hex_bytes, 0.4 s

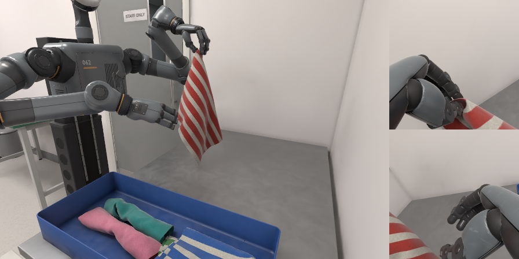R -92 193 697, 43 53 73, 86 -1 -51, 34, tips 16 22 124, 26 72 125, 6 72 125, -15 72 121. L 20 -15 881, 35 92 -19, -81 40 43, 0, tips 17 -42 122, 24 -56 124, 6 -59 124, -13 -53 121. Base. Camera 1260, 0 32 95, 100 0 0

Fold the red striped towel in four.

7F38178077FA8257FAA7380080080080080080080080080080080080080F7ED8077ED6FC56CFF3800800800800800800800800800800800800800800800
